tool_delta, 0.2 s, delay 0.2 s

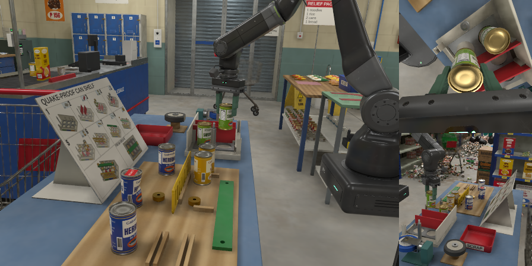R 106 257 1119, 0 100 0, -82 0 57, 52. Base. Camera 419, 1 29 96, 100 -4 0

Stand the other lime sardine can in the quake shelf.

R500500548500500500490 B500500500
